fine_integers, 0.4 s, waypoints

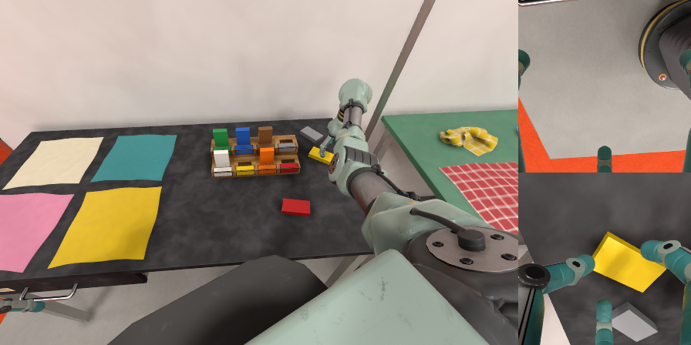R 514 -587 858, 4 1 -100, 86 51 4, 60, tips 0 -19 147, 41 23 147, -41 23 147. L 378 378 952, 0 0 -100, 0 -100 0, 142, tips 0 82 147, 71 -41 147, -71 -41 147. Base. Head -28 49. Camera 94 -38 1449, 58 -31 -75, -48 -88 0
51351,-58729,85811,15416,27033,476,5968,0,-1948,14667,4082,2303,14724,-4108,2320,14665,37787,37849,95163,31376,7,31,14210,0,8201,14657,7110,-4105,14652,-7108,-4106,14653,0,0,0,-4967,8495

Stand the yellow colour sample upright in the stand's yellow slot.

51320,-59002,81543,15688,26946,723,5985,0,-2028,14677,4149,2371,14733,-4195,2376,14732,37791,37860,95157,31377,8,24,14210,0,8202,14656,7110,-4105,14652,-7109,-4106,14652,0,-1,0,-4957,8492
